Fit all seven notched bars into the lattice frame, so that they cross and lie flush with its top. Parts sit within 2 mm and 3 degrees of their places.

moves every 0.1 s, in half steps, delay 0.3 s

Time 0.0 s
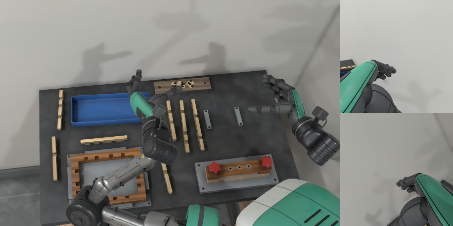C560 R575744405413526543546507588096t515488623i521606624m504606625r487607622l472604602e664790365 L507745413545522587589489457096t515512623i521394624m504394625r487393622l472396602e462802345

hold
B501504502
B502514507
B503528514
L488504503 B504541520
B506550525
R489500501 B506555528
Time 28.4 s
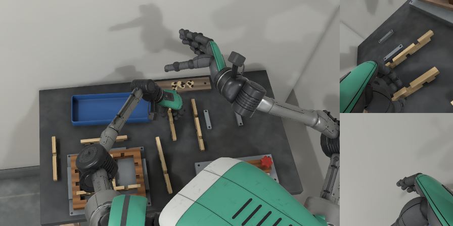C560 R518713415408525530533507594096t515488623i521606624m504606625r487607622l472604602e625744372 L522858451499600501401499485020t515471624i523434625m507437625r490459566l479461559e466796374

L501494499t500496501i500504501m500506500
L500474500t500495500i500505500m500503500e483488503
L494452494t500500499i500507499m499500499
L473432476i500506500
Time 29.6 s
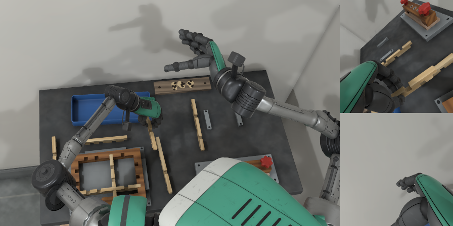C560 R518713415408525530533507594096t515488623i521606624m504606625r487607622l472604602e625744372 L502842434499600502401499484008t515466625i524442625m506444626r490459563l479461557e439792360

L396500412
L396502412t500490497r500499497l500499498
L399504412497500500500
L400510416
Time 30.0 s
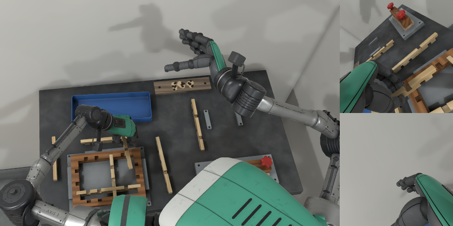C560 R518713415408525530533507594096t515488623i521606624m504606625r487607622l472604602e625744372 L479842414500600501401500485007t516466625i524442625m506444626r490460559l479460553e422782341

L410518423r499499499l500499499
L434530444
L460536467
L483526486
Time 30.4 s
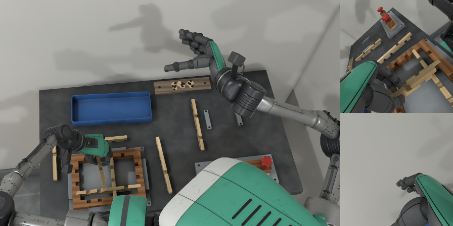C560 R518713415408525530533507594096t515488623i521606624m504606625r487607622l472604602e625744372 L459843396499600500401499486008t516466625i524442625m506444626r490459557l479460552e414761326

L493510496497500500500
L500500500
hold
L503500500499502499500
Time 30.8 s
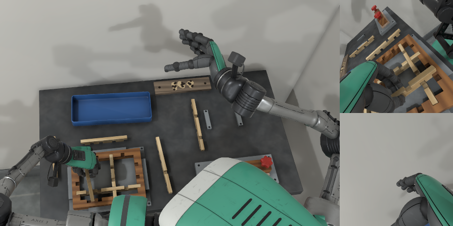C560 R518713415408525530533507594096t515488623i521606624m504606625r487607622l472604602e625744372 L452849390500600500401500486008t516466625i524442625m506444626r490458556l478459551e413754323

L500506503486514492500
L499512507473524488500
L499516507476520490500
L500514506
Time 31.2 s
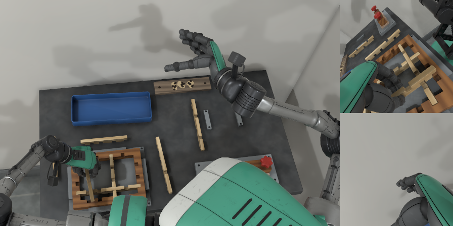C560 R518713415408525530533507594096t515488623i521606624m504606625r487607622l472604602e625744372 L452849390500600498401500487008t516466625i524442625m506444626r490458556l478459551e413755323

L500508503497502500500
L500504503
L500504503504502493500t499490497i499504499m500508496r500499499l500499500
L499504504505502486500
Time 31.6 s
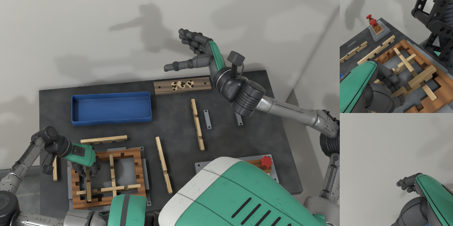C560 R518713415408525530533507594096t515488623i521606624m504606625r487607622l472604602e625744372 L452852390506599485400505497008t516466625i524442625m506444626r490458556l478459551e415768328

L499508501505504480500
L500510500504504479500
L500510500503504483500
L499508499501502490500
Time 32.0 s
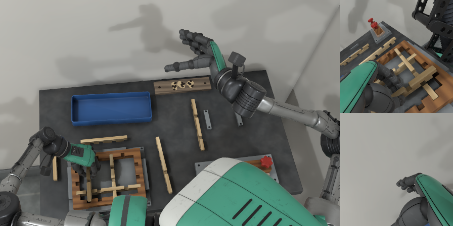C560 R518713415408525530533507594096t515488623i521606624m504606625r487607622l472604602e625744372 L452853391512598487401512499008t516466625i523442625m507445626r490457556l478458551e415770329

L496506499
L491506497
L490506496
L489506494499496501500
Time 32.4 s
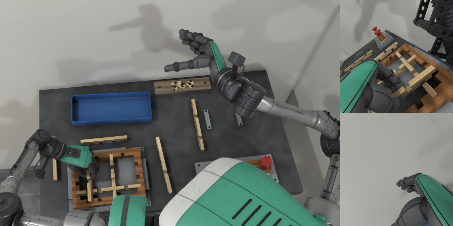C560 R518713415408525530533507594096t515488623i521606624m504606625r487607622l472604602e625744372 L452854391522597489402522502007t516466625i523442626m507445625r490457556l478458551e416773329

L491506494499492501500
L493504496500490506500
L499502499500494517500
L504502499499500524500
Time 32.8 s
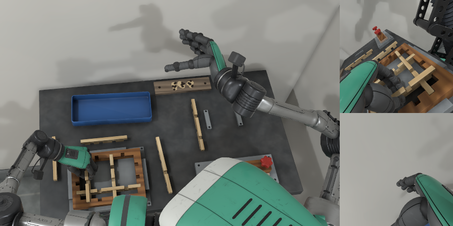C560 R518713415408525530533507594096t515488623i521606624m504606625r487607622l472604602e625744372 L451855390522597489402522501008t516466625i523442625m507445625r490457556l478458551e416773329

L506504500497502523500
L506506500499502518500
L504504501
hold
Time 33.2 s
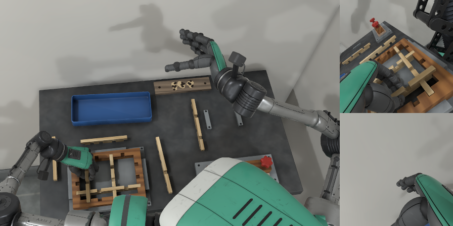C560 R519713415408525530533507594096t515488623i521606624m504606625r487607622l472604602e625744372 L451856390511599489401511497008t515466625i523442626m507444626r490457556l478458551e415770328

hold
hold
L500502500t499493498i500503499m499506497
Lt500497499i500501500m500502499
L500498500t500501500i500499500m500499500
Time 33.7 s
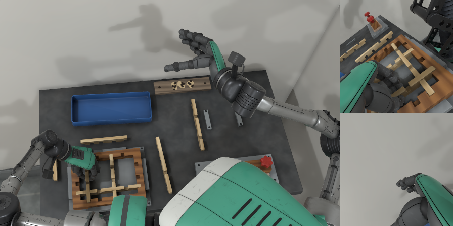C560 R518713415408525530533507594096t515488623i521606624m504606625r487607622l472604602e625744372 L451856390505599488400505498008t515466625i523442626m507445626r490457556l478458551e415770328

L500488500t500501500i500498500m500498500
L501462501t500501500i500498500m500498500
L511440506t500502500i500497500m500498500
L544434523501500501500t500505500i500495500m500493500r500501501l500501501
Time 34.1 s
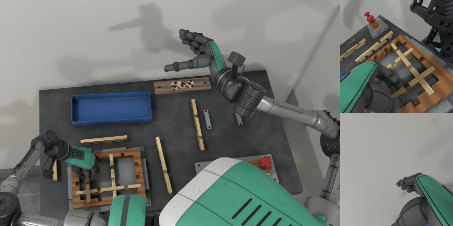C560 R518713415408525530533507594096t515488623i521606624m504606625r487607622l472604602e625744372 L451856390505599488400505498010t516468625i523441626m507443626r490457556l478458551e415770328

L583446544501498501500t500507500i500492500m500489500r500501502l500500503
L608466561504496501500i500494500m500491500r500502506l500501504
L617482566504496501500r500501504l501502506e528572552
L620492566504496501500t500500499e538572565
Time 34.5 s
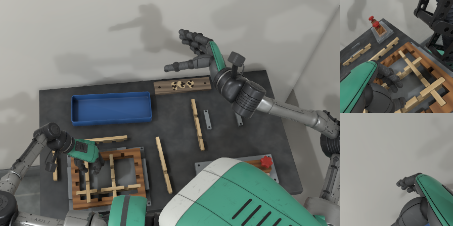C560 R518713415408525530533507594096t515488623i521606624m504606625r487607622l472604602e625744372 L457845394504599489400504497019t516471625i523437626m507438626r490458556l478458552e414766327

L620496566506496503500m500500499r500501503l500500502e548566572
L620498566507496501500l500500502
L620498566507496501500r500501503
L620500566506496503500r500500502
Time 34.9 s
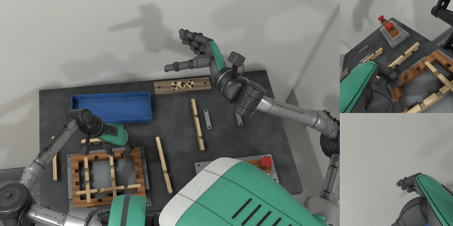C560 R518713415408525530533507594096t515488623i521606624m504606625r487607622l472604602e625744372 L477842406504599491400503495028t515475625i523432626m507431626r490459561l478460557e420779338

L620500566506494503500l501501501
L620500566507494501500r500499501
L620500566507496501500
L620500566507496501500e600504569
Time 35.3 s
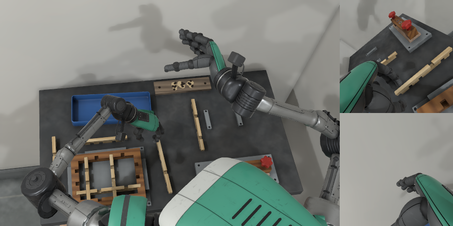C560 R518713415408525530533507594096t515488623i521606624m504606625r487607622l472604602e625744372 L504842422502600494400501492027t516474624i523432626m507431625r490460565l478460559e433791354

L618506565506496503500
L611518564506496503500
L601534557504496501500
L568546539506496500500
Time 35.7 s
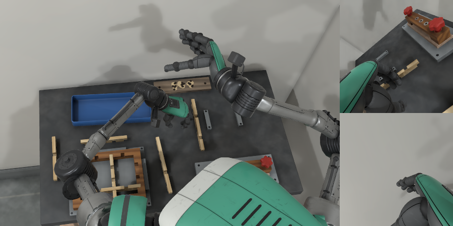C560 R518713415408525530533507594096t515488623i521606624m504606625r487607622l472604602e625744372 L529842436501600497401501489027t516474624i523432626m507431625r490460566l479461560e452795369

L533552518
L506538506
L497518500
hold
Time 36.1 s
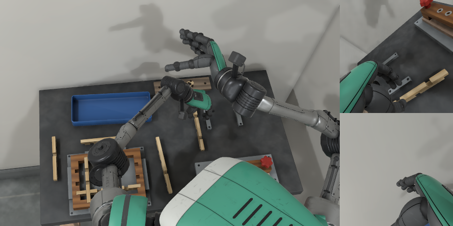C560 R519713415408525530533507594096t515488623i521606624m504606625r487607622l472604602e625744372 L547849446500600499401499486028t515474624i523432626m507431625r490460566l479461560e474794378

hold
L499516501t500499500i500504499m500502500
L497530503500498500500t500496500i500506499m500504500
L497536500i500505500m500504500
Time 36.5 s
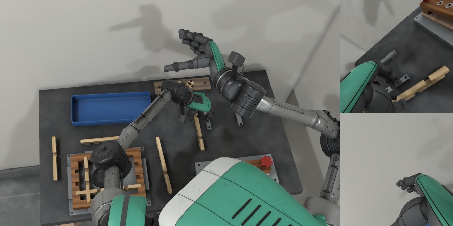C560 R518713415408525530533507594096t515488623i521606624m504606625r487607622l472604602e625744372 L547853446500600500401500486028t515474624i523432626m507431625r490460566l479461560e477796377

L497530500i500504500m500504500
L499518499t499497500i500504500m500504500
Lt499497500i500504500m500504500
Lt500497500i500504500m500505500
